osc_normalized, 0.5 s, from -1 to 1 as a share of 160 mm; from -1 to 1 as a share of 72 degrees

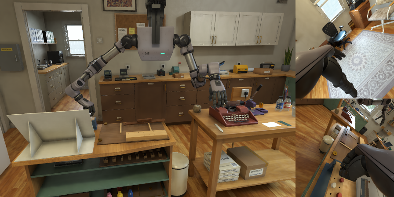R 296 -498 964, 1 0 -100, -3 100 0, 10, tips 15 32 125, 21 56 125, 5 57 126, -12 43 55, -28 40 51. L 488 350 1125, 0 0 -100, -100 0 0, 96, tips 15 12 123, 26 -105 124, 5 -106 125, -16 -106 122, -40 -102 103. Base. Camera 1527 -29 1478, -95 -2 -30, -2 100 -1

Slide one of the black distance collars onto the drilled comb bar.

[-0.005, -0.001, -0.100, 0.000, -0.013, 0.000, 0.77, -0.005, -0.072, 0.019, 0.000, 0.037, 0.011, 0.000, 0.042, 0.017, 0.000, 0.000, 0.000, 0.000, 0.000, 0.000, 0.000, 0.000, 0.000, 0.000, 0.000, 0.000, -1.00, 0.000, 0.000, 0.000, 0.000, 0.000, 0.000, 0.000, 0.000, 0.000, 0.000, 0.000, 0.000, 0.000, 0.000, 0.000, 0.000, 0.000, 0.000]
